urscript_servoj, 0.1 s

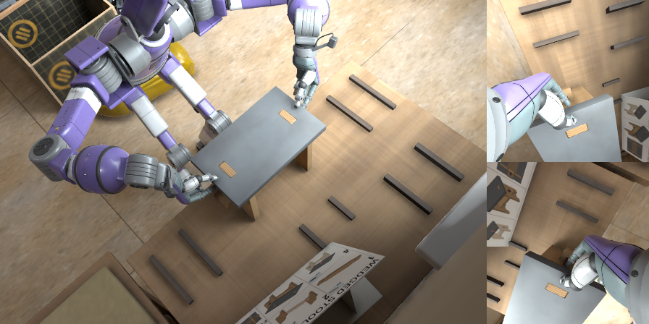R joints 147 57 -91 89 -63 81 -45, 585 -184 206, 22 88 -41, 1 -42 -91, 12, tips 15 29 124, 16 68 126, 7 45 62, -10 43 56. L joints 124 53 -61 101 98 -86 156, 583 141 203, 36 -85 -38, 0 -41 91, 14, tips 15 -27 124, 15 -66 126, 7 -45 63, -10 -43 55. Torso joints 246. Base. Camera 1109 -381 1332, -40 23 -89, 68 73 -12
servoj([2.5581, 0.9968, -1.5839, 1.5620, -1.1042, 1.4168, -0.7921]) # right
rq_move(223) # right
set_thumb([0.015, 0.029, 0.124]) # right
set_index([0.016, 0.068, 0.126]) # right
set_middle([0.007, 0.045, 0.062]) # right
set_ring([-0.010, 0.043, 0.056]) # right
servoj([2.1721, 0.9327, -1.0570, 1.7567, 1.7134, -1.4996, 2.7215]) # left
rq_move(218) # left
set_thumb([0.015, -0.027, 0.124]) # left
set_index([0.015, -0.066, 0.126]) # left
set_middle([0.007, -0.045, 0.063]) # left
set_ring([-0.010, -0.043, 0.055]) # left
set_torso([0.246])
set_base([0.000, 0.000, 0.0000])

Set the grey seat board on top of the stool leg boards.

servoj([2.6047, 1.0419, -1.6265, 1.5199, -1.0615, 1.4713, -0.8833]) # right
rq_move(198) # right
set_thumb([0.015, 0.021, 0.124]) # right
set_index([0.015, 0.074, 0.125]) # right
set_middle([0.007, 0.044, 0.068]) # right
set_ring([-0.010, 0.042, 0.061]) # right
servoj([2.1831, 1.0172, -1.0546, 1.7744, 1.7468, -1.5023, 2.6794]) # left
rq_move(197) # left
set_thumb([0.015, -0.020, 0.124]) # left
set_index([0.015, -0.072, 0.126]) # left
set_middle([0.007, -0.044, 0.069]) # left
set_ring([-0.010, -0.042, 0.060]) # left
